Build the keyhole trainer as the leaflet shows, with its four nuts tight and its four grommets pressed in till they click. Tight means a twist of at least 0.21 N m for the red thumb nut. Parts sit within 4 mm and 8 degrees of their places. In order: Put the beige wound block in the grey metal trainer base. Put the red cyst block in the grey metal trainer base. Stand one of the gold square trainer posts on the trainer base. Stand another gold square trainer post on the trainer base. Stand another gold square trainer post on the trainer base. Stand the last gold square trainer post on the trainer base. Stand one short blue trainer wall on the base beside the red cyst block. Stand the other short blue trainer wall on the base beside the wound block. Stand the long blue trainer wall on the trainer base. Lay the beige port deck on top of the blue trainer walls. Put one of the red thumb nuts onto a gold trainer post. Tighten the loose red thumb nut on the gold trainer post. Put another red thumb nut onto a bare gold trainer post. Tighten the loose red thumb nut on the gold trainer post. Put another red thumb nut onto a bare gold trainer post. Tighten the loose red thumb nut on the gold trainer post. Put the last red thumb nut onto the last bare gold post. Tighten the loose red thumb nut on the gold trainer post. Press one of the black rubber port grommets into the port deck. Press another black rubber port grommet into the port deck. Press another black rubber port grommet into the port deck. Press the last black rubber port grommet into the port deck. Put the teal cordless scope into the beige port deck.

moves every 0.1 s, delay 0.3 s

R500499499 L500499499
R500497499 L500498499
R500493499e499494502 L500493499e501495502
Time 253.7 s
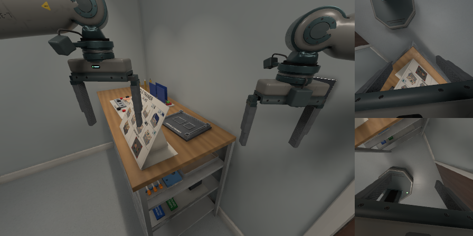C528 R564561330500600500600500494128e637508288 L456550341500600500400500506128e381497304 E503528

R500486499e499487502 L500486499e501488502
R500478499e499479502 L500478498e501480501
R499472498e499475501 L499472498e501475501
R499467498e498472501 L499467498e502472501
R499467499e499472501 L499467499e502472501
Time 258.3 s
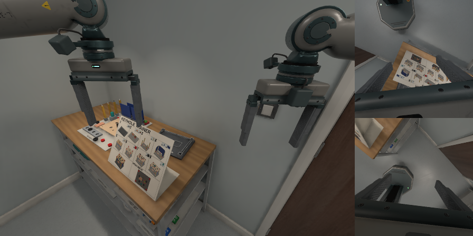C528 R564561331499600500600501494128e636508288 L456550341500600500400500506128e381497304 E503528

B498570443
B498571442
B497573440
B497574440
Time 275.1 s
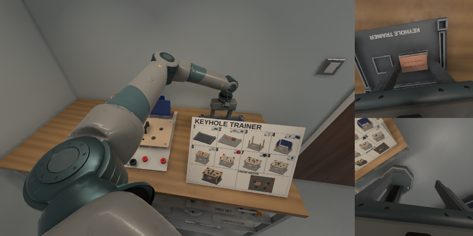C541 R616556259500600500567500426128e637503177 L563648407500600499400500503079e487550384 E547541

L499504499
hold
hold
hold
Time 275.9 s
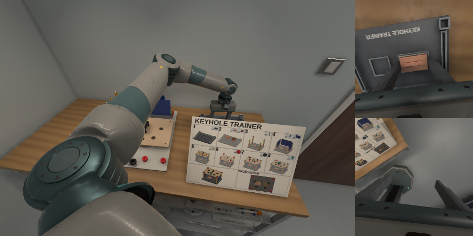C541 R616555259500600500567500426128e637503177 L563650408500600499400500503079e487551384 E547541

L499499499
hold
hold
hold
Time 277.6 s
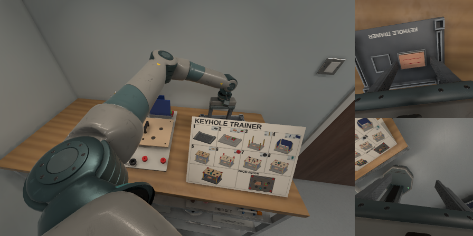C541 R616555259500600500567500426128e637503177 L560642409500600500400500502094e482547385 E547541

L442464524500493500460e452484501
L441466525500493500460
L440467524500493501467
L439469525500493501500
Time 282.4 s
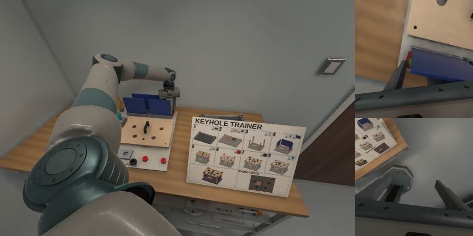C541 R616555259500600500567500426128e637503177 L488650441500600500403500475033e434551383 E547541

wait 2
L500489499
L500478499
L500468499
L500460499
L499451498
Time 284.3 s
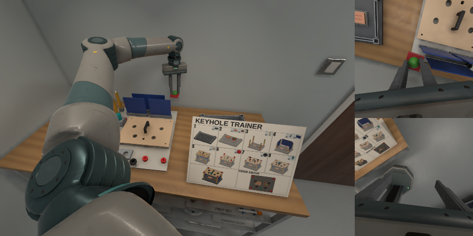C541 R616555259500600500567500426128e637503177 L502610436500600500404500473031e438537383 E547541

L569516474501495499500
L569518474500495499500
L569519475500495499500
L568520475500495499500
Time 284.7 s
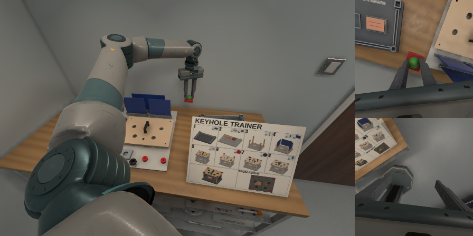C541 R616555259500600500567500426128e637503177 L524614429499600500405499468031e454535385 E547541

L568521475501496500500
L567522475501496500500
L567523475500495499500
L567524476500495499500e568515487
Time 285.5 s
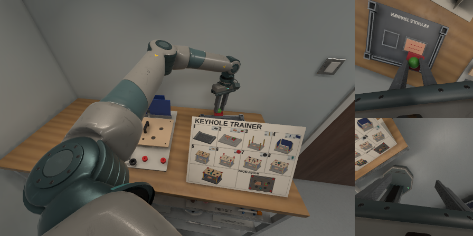C541 R616555259500600500567500426128e637503177 L568629414500600499409499458031e493542382 E547541

L531527488
L516518493
L507509497
hold
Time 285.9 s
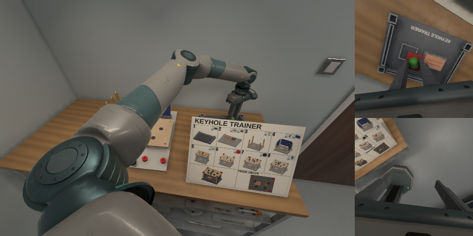C541 R616555259500600500567500426128e637503177 L585639407500600500410500456031e509550376 E547541

hold
hold
hold
hold
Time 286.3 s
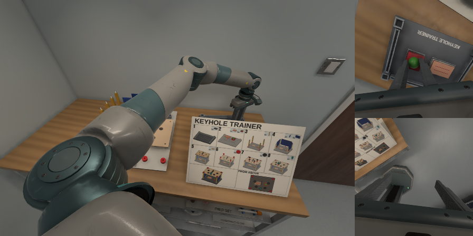C541 R615555259500600500567500426128e637503177 L588642406500600500410500456031e511551375 E547541

L498499499
L497499500
hold
hold
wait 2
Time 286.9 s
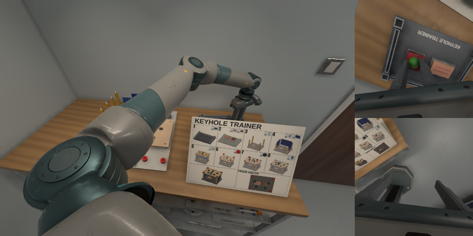C541 R616555259500600500567500426128e637503177 L588643406500600500410500456031e511551375 E547541

L499501500500500501500
L499503500
L499505500501501501500
L499507500
L499508499
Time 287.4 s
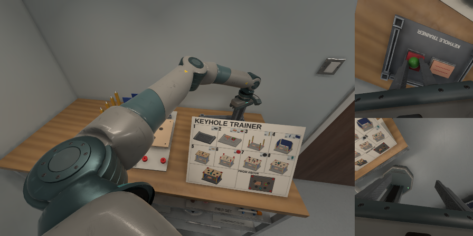C541 R616555259500600500567500426128e637503177 L588643407500600500410500456031e512552375 E547541

L499508499
L499507499
L499506499
hold
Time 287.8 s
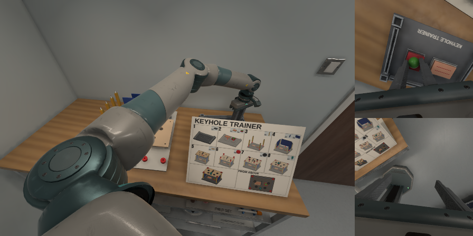C541 R616555259500600500567500426128e637503177 L588646407499600501410500456031e513554375 E547541

L498502499
hold
hold
hold
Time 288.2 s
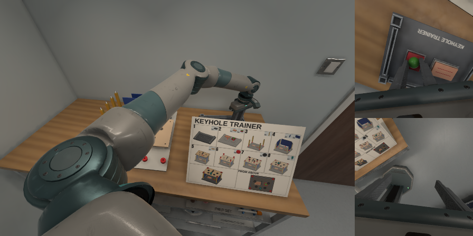C541 R616555259500600500567500426128e637503177 L588647407499600501410500456031e513555374 E547541

L499499499500500501516
hold
hold
hold
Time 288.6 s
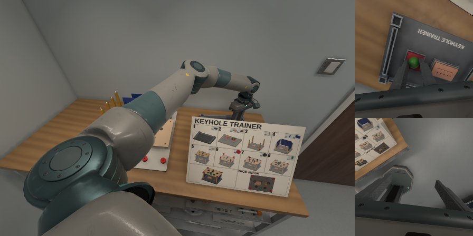C541 R616555259500600500567500426128e637503177 L588648407499600501410500456047e513555375 E547541

hold
hold
L498489499
L497480500
L488469501500499499500
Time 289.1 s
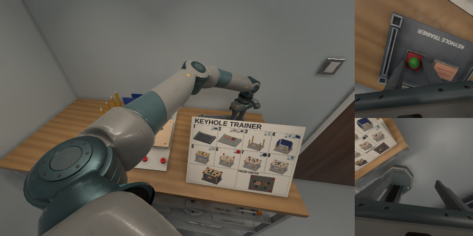C541 R616555259500600500567500426128e637503177 L588648407498600501410499456047e513555374 E547541

L477465503
L460465506500496500500
L446467508499494500500
L437471509499492500500e440475518
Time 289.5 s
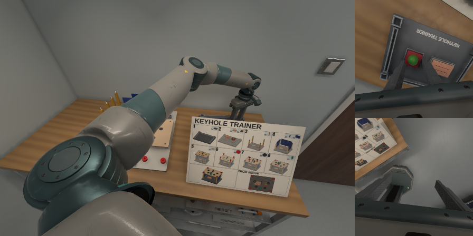C541 R615555259500600500567500426128e636503177 L585640407499600501410500456047e508549376 E547541

L432474509499490500487
L430477509499488500500
L429479509499487500500
L429481509499487500500
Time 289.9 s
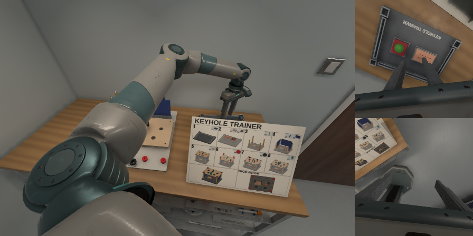C541 R616555259500600500567500426128e637503177 L568630410499600501414500449042e490541383 E547541

L429482509500488501500
L429483510500488501500e439493500
L429483510500488501500e439495497
L429484509499487500500e438497494
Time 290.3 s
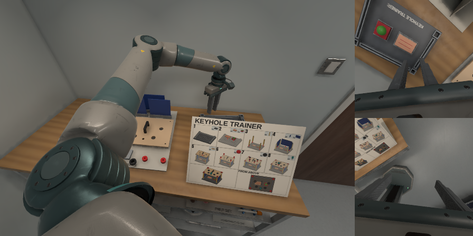C541 R616555259500600500567500426128e637503177 L545624414500600501422500437034e467536385 E547541

L429485509499487500500
L428486509499487500500
L429486509500488501500
L429486510500488501500
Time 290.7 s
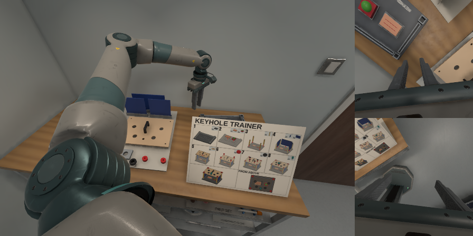C541 R616555259500600500567500426128e637503177 L523619418500600501431500427034e446535384 E547541

L429486510500488501500
L428487510500487501500
L428487509500487501500
L428488509500487500500
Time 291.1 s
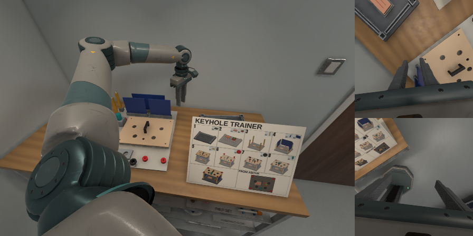C541 R616555259500600500567500426128e637503177 L500615421500600500442500419034e427538379 E547541

L429488509500488500500
L429488509500488501500
L429489509500488501500
L429489509500487501500
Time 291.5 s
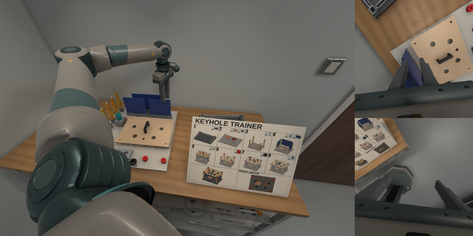C541 R616555259500600500567500426128e638503178 L478611425500600500454500411034e410544372 E547541

L428490510500487501500
L428490509500487501500
L428490510500488501500
L428491509500488501500
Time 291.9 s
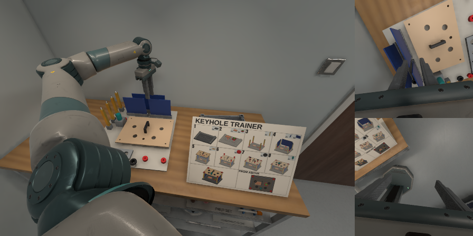C541 R616555259500600500567500426128e638503178 L455608429500600500467500406034e399551365 E547541

L428492509500488501500e486516486
L428493510500489501500e489515488
L428494510500492501500e492513491
L430497510500495501500
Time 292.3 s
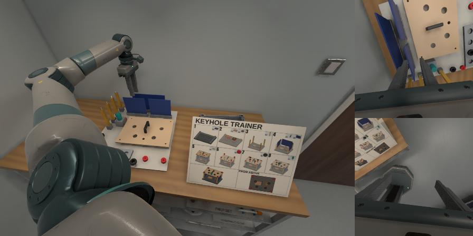C541 R616555259500600500567500426128e638503178 L432606432500600500480500402034e392557360 E547541

L435500508
L447505507
L460508505
L476507502
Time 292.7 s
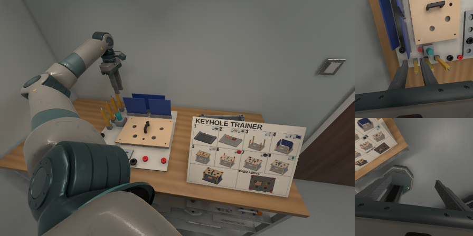C541 R616555259500600500567500426128e638503178 L410605436501600499487499401034e389561357 E547541

L488503501
hold
hold
hold
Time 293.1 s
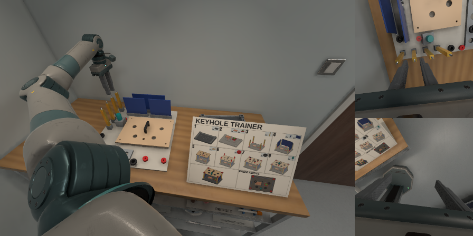C541 R616555259500600500567500426128e638503178 L400608437500600499487499401034e389561356 E547541

hold
hold
hold
L501498498
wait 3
L500505496501499499500
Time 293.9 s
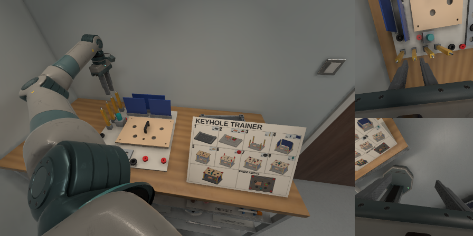C541 R616555259500600500567500426128e638503178 L400608438499600500487500401034e388561356 E547541

L499512495
L499524495
L499532497e496509495
L500534498e497508496
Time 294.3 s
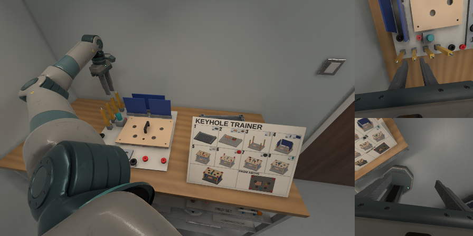C541 R616555259500600500567500426128e638503178 L400609437500600500488500401034e388562355 E547541

L500530499e498508496
L500522499
L500516498
L500510498
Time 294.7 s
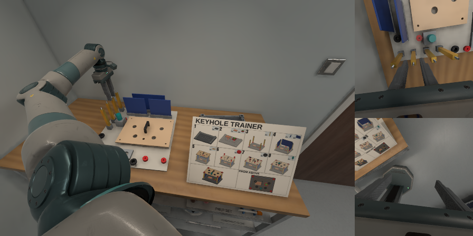C541 R616555259500600500567500426128e638503178 L400619437500600500488500401034e386565353 E547541

L500506498
hold
hold
hold
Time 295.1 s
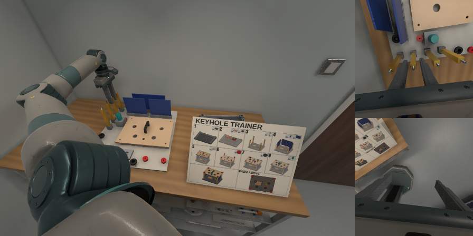C541 R616555259500600500567500426128e638503178 L400624437500600500488500401034e386566353 E547541

L500499499500500500465
hold
L500498499
hold
hold
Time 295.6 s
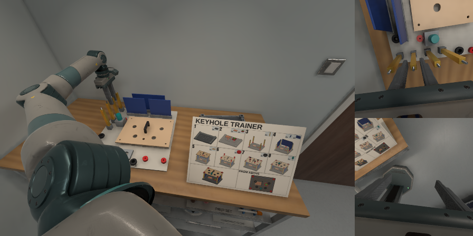C541 R616555259500600500567500426128e638503178 L400625437500600500488500401020e386566353 E547541

hold
L500489498
L500481498
L500473498
L503469497
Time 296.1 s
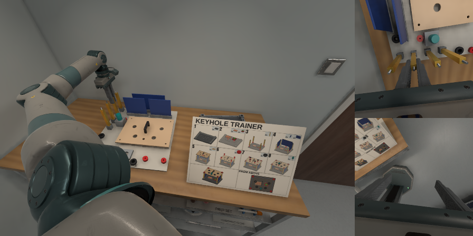C541 R616555259500600500567500426128e638503178 L400624437500600500488500401015e386566353 E547541

L514470493
L529473489e503500503
L546479485500499500500
L559485482
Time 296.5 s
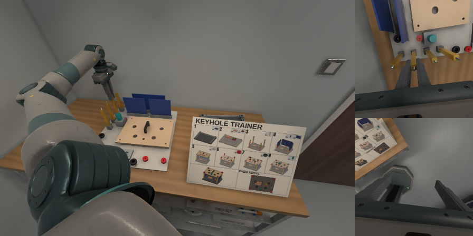C541 R616555259500600500567500426128e638503178 L401616436500600500488501401015e386564353 E547541

L568490481500498500500
L573493481
L575496482499498499500
L575498484
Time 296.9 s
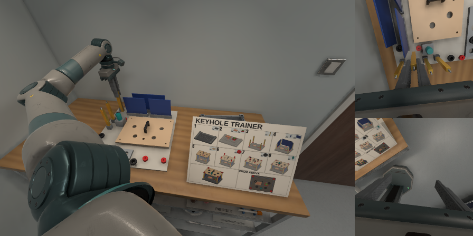C541 R616555259500600500567500426128e638503178 L417610432499600501489501401015e387564354 E547541

L576499486499498499500
L576500488
L577500489500498499500
L577501491
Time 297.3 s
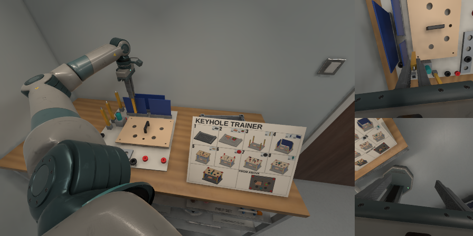C541 R616555259500600500567500426128e638503178 L441610427499600500491500400015e392558359 E547541

L577501493500498499500
L577502494
L577502496500498499500e552471529
L577502498e557471528
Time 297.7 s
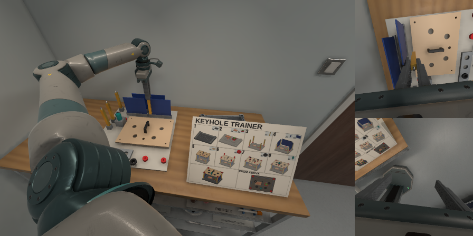C541 R616555259500600500567500426128e638503178 L465610425499600500493500400015e402549368 E547541

L577502499500498499500e561472526
L577502501
L577503503500498499500
L577503505
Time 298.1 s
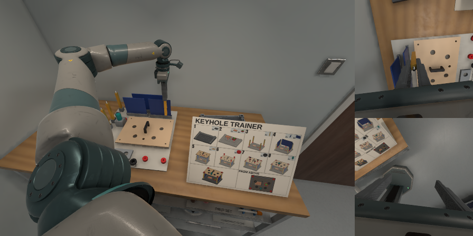C541 R616555259500600500567500426128e638503178 L489611424499600500495500400015e419540376 E547541

L577503506501498499500
L576503508
L573502510e577495509
L569502511e575498505
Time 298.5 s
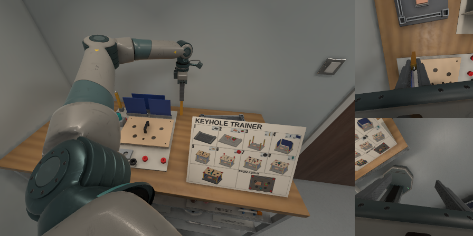C541 R616555259500600500567500426128e637503177 L514613426500600499497499400015e441535383 E547541

L558502510e566501502
L545501508
L528500505
hold
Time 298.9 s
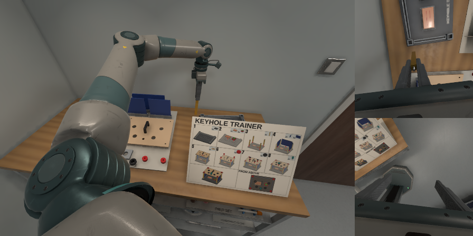C541 R616555259500600500567500426128e637503177 L536614429500600500497500400015e463534385 E547541

hold
L501498500
hold
hold
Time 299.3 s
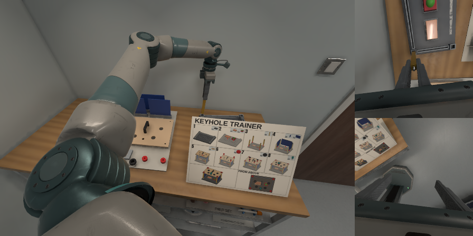C541 R616555259500600500567500426128e637503177 L543614431500600500497500400015e471534385 E547541

L500501499
L499503498499500500500
L499506498
L499507498
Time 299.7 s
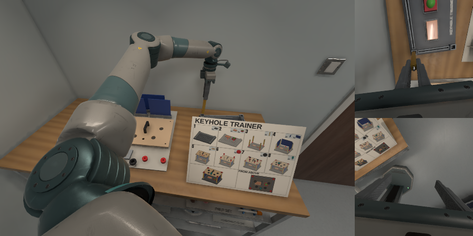C541 R616555259500600500567500426128e637503177 L543614431500600500497500400015e471534385 E547541

L499508498
L499508499
L499511499
L499514499
